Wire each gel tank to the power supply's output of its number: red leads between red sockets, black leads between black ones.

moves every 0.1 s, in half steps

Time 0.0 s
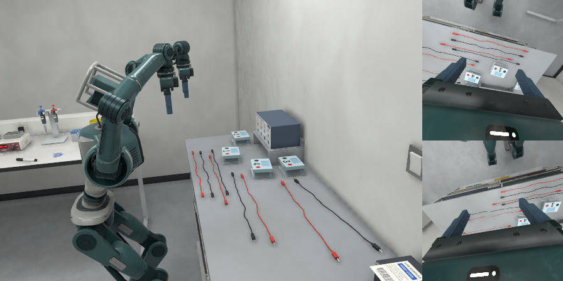C521 R450587571499600500486500599110e415568516 L460591653501600500486500599110e396563684

hold
R500494500 L500494500
R500480500e500482500 L500480500e500482500
R500464500e500464500 L500464500e500464500
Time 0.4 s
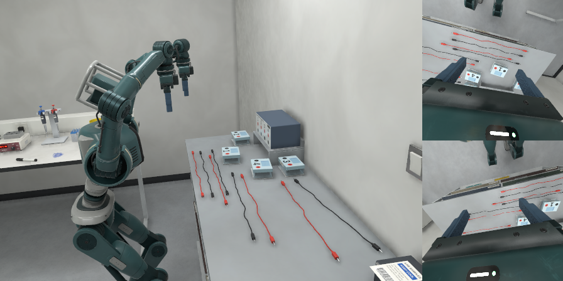C521 R451583571499600500486500599110e415566517 L460588653501600500486500599110e397561683

R500456500e500456500 L500456500e500456500
R500456500e500458500 L500456500e500458500
R500464500e500460498 L500464500e500460502
R500480500e501474496 L500480500e497472504
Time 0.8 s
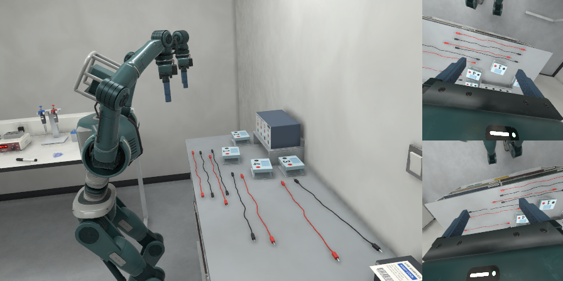C521 R450574571499600500486500599110e415557517 L460579653501600500486500599110e397552683

hold
hold
hold
hold
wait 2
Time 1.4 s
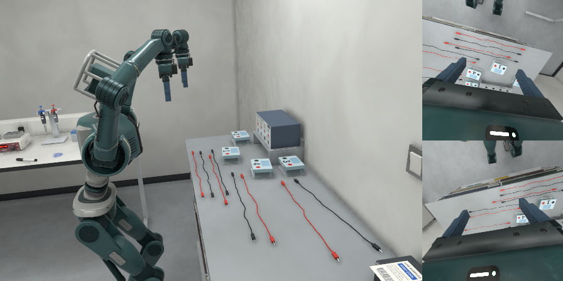C521 R450574571499600500486500599110e415556516 L460579653501600500486500599110e396551684

L503504494496500499500
L508510487490500498500
L515514483484500499500
L521520473476498498500
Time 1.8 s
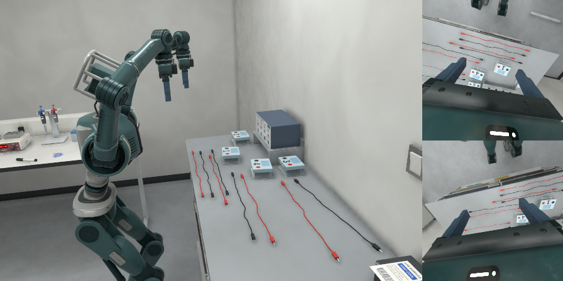C521 R450574571499600500486500599110e415556516 L462581650502600493486507599110e398551685

L525524464468496496500e510512522
L529522457462494497500e512514525
L532520451456492498500e516520532
L535516445449488501500e519524538
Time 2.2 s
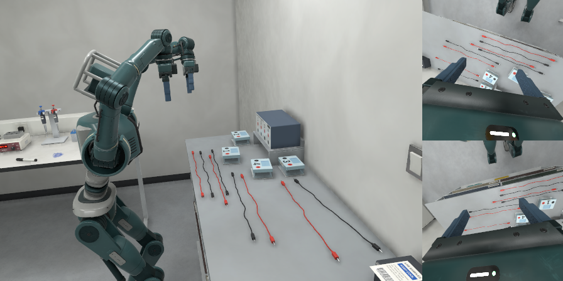C521 R450574571499600500486500599110e415556516 L468586641505594465482535592110e400555691

L537508444443482501500e519528542
L541500445438476505500e518532546
L544490449435472508500e518538546
L551482459432466514500e515542548
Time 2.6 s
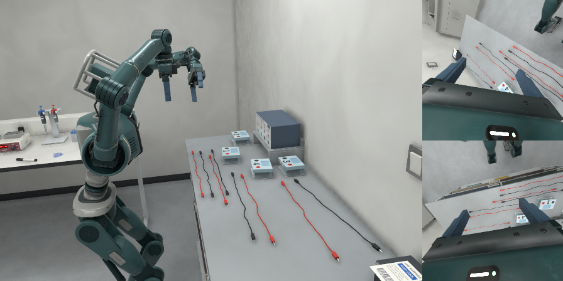C521 R450574571499600500486500599110e415556516 L476587630509573432469567567110e405562701

L558476474429460519500e513546551
L564472494428454523500e509548551
L570476515429450529500e505550550
L575486536433448534500
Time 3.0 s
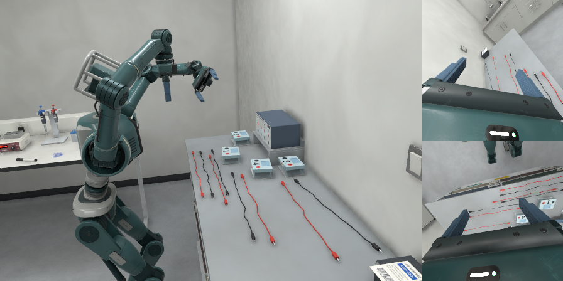C521 R450574571499600500486500599110e415556516 L491581627531527409440580503110e407572711

L579500558435444541500
L578518574437442545500
L571538587440444546500
L563558595446444549500
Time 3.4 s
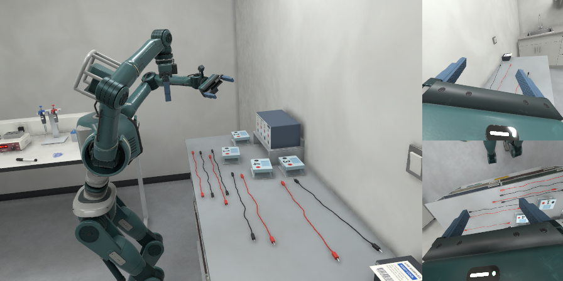C521 R450574571499600500486500599110e415556516 L508585642564501423431543442110e407585721

L553576599452446552500
L536590598457448553500
L521602592462452552500e483538525
L506608585466456551500e483542525
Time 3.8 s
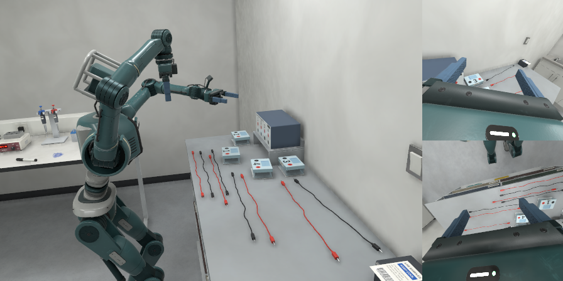C521 R450574571499600500486500599110e415556516 L516601662586509449449498414110e403595728

L494606574473460548500e482536521
L484600564478464543500e483530517
L476592552480470539500e483528515
L474580542483474535500e486520512
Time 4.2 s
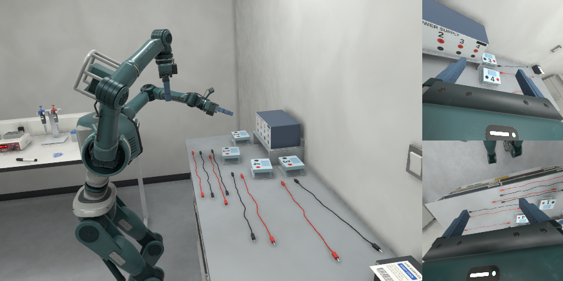C521 R450574571499600500486500599110e415556516 L514625677590532472483467407110e399602732

L474566532489478528500e488514508
R500500500 L477550522492484523500e491512506
L483534517495490515500
L490518508499494508500
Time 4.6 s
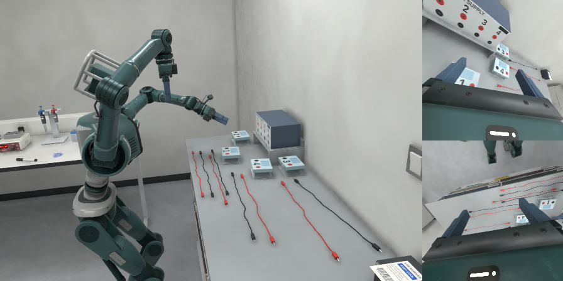C521 R450574571499600500486500599110e415556516 L508638684586549482505457410110e397605734

L495508503499498504500
hold
hold
hold
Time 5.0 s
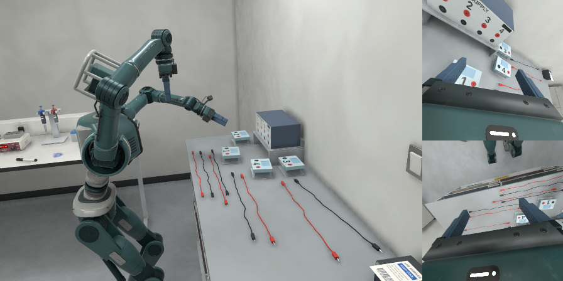C521 R450574571499600500486500599110e415556516 L507639685585550482507457410110e397605734

R500502502502500500500
R502504509506500501500
R505508519511498504500
R505512527517498505500
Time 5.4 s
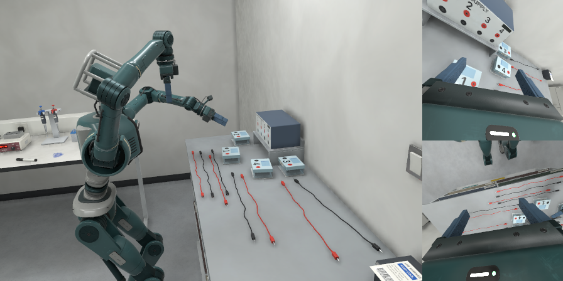C521 R451576574497600507485493599110e416556516 L507639685585550482507457410110e397605734

R506514536525500507500e508510489
R504514545531500510500e511512486
R504512554536502513500e517516485
R505508562542504516500e520520481
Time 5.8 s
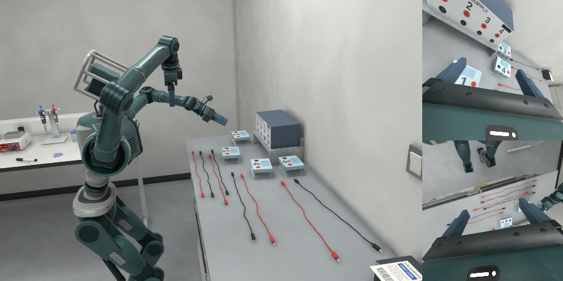C521 R452578583491596527487472595110e419559513 L507639685585550482507457410110e397605734

R506500566547508519500e522524480
R505492568551512522500e523528476
R508482567556514527500e523532474
R514470564559518531500e523534474
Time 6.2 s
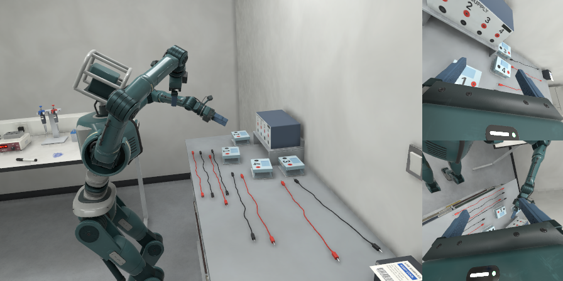C521 R454576600479571567506433574110e424565509 L507639685585550482507457410110e397605734

R524460557558524535500e523538474
R534452549560530540500e522540472
R548446538559534546500e520542471
R563446520558538550500e518542471
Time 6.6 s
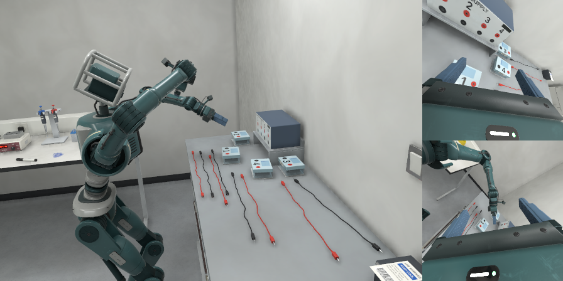C521 R463565610483528594544416533110e429573503 L507639685585550482507457410110e397605734

R580452505555540553500e516544470
R594462489552542557500e513546472
R605476473548546560500
R611494460543548561500
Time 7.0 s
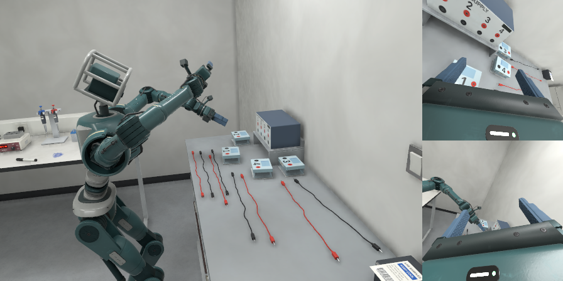C521 R485558606513488598579441482110e432583497 L507639685585550482507457410110e397605734

R614516448539546562500
R613540438533546563500
R606558433529546562500
R595574430525544562500
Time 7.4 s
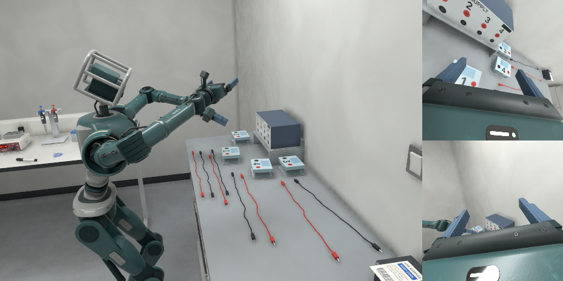C521 R506566594549481585584486448110e433593491 L507639685585550482507457410110e397605734

R580586430519540559500e491526482
R564594431514538554500e491528482
R549598436511536551500e493528484
R533594441509532549500e492526486
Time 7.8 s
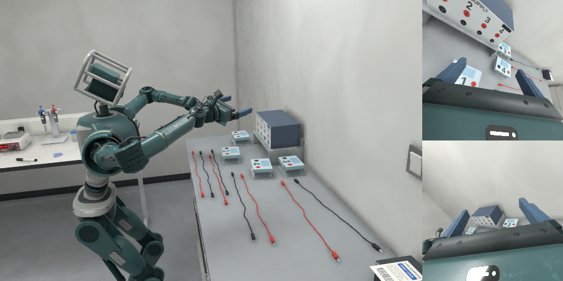C521 R522590577579501562559530425110e431600487 L507639685585550482507457410110e397605734

R522588447506526542500
R514578456506522536500
R507566465505520529500
R501554472501516525500
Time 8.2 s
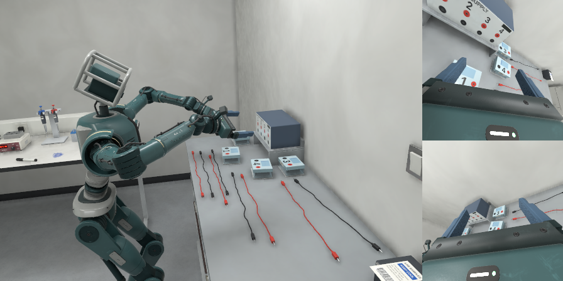C521 R524606568585520549536546419110e429603485 L507639685585550482507457410110e397605734

R500540480501510518500
R500522488500504510500
R499508496499502504500
hold
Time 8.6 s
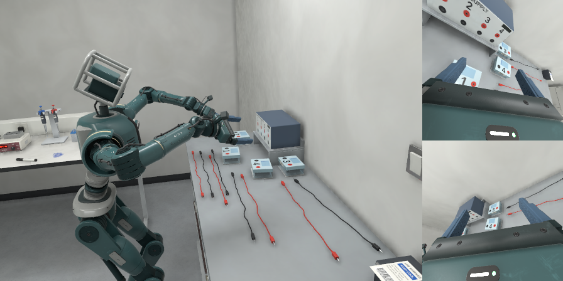C521 R524611566585526546529548418110e428604484 L507639685585550482507457410110e397605734

hold
hold
R478520506499516508460 L494516511503488507460
R453538513497534516460 L483530525506476511460
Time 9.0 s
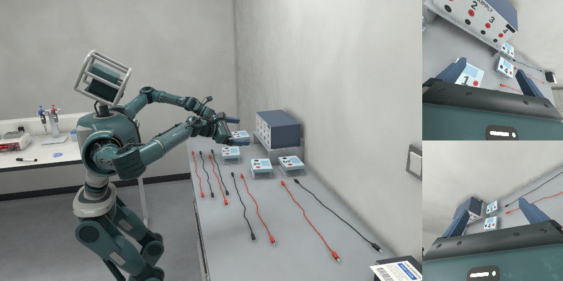C521 R522613566586529541524549416109e429604485 L507641686584552486511458410110e397605734

R440544517495542517460 L478536530506470513460
R438548517494546519460 L478540532508468514460
R441554519494548521460 L478540532508468514460
R447560525494548523460 L477538534508468514462
